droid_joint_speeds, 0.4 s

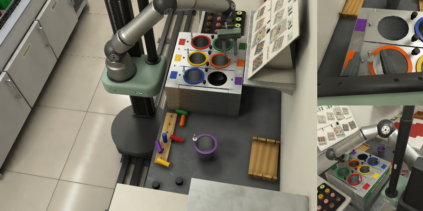R joints -97 41 27 87 -62 86 131, -41 564 246, 73 16 -67, 22 -98 1, 40. Torso joints 463. Base. Camera 1207 606 1501, -56 -21 -80, -21 97 -11

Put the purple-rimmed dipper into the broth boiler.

[0.05, -0.14, 0.01, -0.02, 0.05, 0.05, -0.16, 0.64, 0.000, 0.000, 0.000, 0.000]
